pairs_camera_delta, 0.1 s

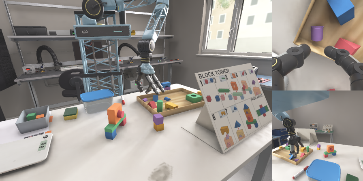R 53 -5 898, -3 97 25, 75 19 -63, 24, tips 0 -25 176, 30 125 157, 0 22 178, -30 122 159. Camera 376, -4 -95 -32

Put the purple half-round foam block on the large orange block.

position x=+1 y=+9 z=+2 rotation rx=-0.2 ry=-1.5 rz=-1.5 grip=+1 thumb thumb_x=+0 thumb_y=+0 thumb_z=+0 index index_x=+0 index_y=+0 index_z=+0 middle middle_x=+0 middle_y=+0 middle_z=+0 ring ring_x=+0 ring_y=+3 ring_z=-3
